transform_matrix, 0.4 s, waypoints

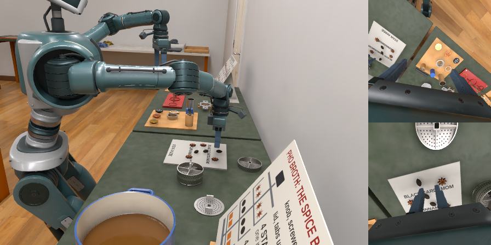R 570 -111 65, -1 -1 -100, -45 -89 1, 26. L 424 240 310, 0 0 -100, 0 100 0, 110. Base. Camera 100 -1020 531, 32 88 -36, 95 -32 4
right matrix: 0.891 -0.455 -0.010 0.570 -0.455 -0.891 -0.008 -0.111 -0.006 0.012 -1.000 0.065; gripper: 0.026
left matrix: -1.000 0.000 0.000 0.424 0.000 1.000 0.001 0.240 0.000 0.001 -1.000 0.310; gripper: 0.110
base: 0.000 0.000 0.000

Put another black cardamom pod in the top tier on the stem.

right matrix: 0.893 -0.451 0.000 0.591 -0.451 -0.893 -0.008 -0.089 0.003 0.007 -1.000 0.049
left matrix: -1.000 0.000 0.000 0.424 0.000 1.000 0.000 0.240 0.000 0.000 -1.000 0.310
